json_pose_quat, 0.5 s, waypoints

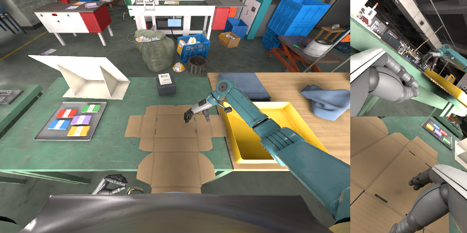R 482 -120 849, -14 -4 -99, 3 100 -5, 96, tips 15 -12 123, 21 106 124, 4 106 125. L 187 235 768, 1 -100 1, -97 -1 -26, 0, tips 15 -40 125, 21 -51 126, 4 -53 126. Base. Head 0 54. Camera 132 0 1377, 58 0 -81, 0 -100 0
{"right": {"position": [0.482, -0.120, 0.849], "rotation": [0.068, -0.014, -0.997, 0.023], "gripper": 0.096, "thumb": [0.015, -0.012, 0.123], "index": [0.021, 0.106, 0.124], "middle": [0.004, 0.106, 0.125]}, "left": {"position": [0.187, 0.235, 0.768], "rotation": [0.429, 0.432, -0.557, 0.564], "gripper": 0.000, "thumb": [0.015, -0.040, 0.125], "index": [0.021, -0.051, 0.126], "middle": [0.004, -0.053, 0.126]}, "base": [0.000, 0.000, 0.000], "head": [0.001, 0.950]}

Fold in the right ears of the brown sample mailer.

{"right": {"position": [0.483, -0.120, 0.821]}, "left": {"position": [0.188, 0.165, 0.768], "rotation": [0.429, 0.432, -0.558, 0.563], "thumb": [0.021, -0.080, 0.102], "index": [0.019, -0.024, 0.111], "middle": [0.005, -0.038, 0.117]}, "head": [-0.001, 0.949]}
